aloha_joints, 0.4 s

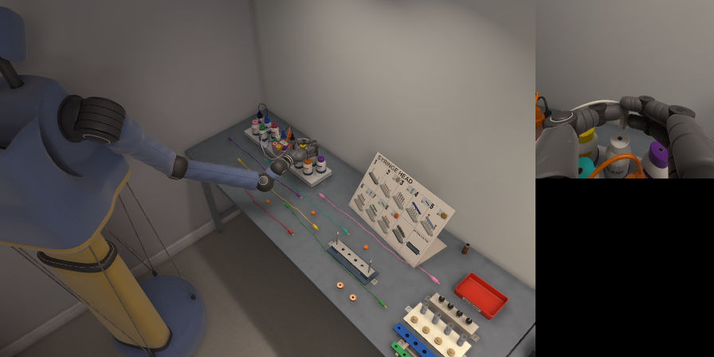R joints 31 -4 92 89 -57 -30 66, 688 -834 187, 88 -46 -9, -46 -89 4, 0, tips 0 -13 160, 15 2 158, -15 14 161. Torso joints 926. Base. Camera -764 -1083 1402, 67 24 -70, 23 -97 -10
[0.545, -0.064, 1.606, 1.556, -0.989, -0.520, 1.158, 0.00, 0.000, -0.013, 0.160, 0.015, 0.002, 0.158, -0.015, 0.014, 0.161, 0.926, 0.000, 0.000, 0.000]

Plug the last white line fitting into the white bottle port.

[0.541, -0.066, 1.598, 1.544, -0.968, -0.525, 1.134, 0.00, 0.000, 0.009, 0.142, 0.015, -0.010, 0.149, -0.015, -0.009, 0.148, 0.926, 0.000, 0.000, 0.000]
